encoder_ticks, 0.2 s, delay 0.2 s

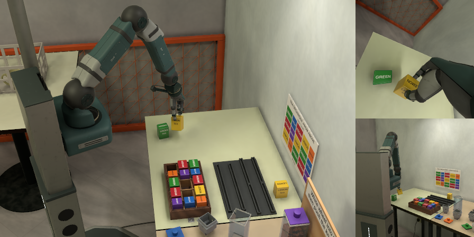R joints -16 47 112 2 -24, 518 130 121, -19 -31 -93, 76 56 -34, 22, tips 15 21 124, 14 72 125, 6 44 67. Torso joints 747. Base. Camera -216 -1348 1356, 36 71 -60, 89 -46 -2
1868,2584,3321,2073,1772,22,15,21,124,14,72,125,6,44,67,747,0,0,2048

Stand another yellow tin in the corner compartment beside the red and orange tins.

1904,2567,3322,2246,1387,7,16,25,124,15,66,124,6,44,67,747,0,0,2048
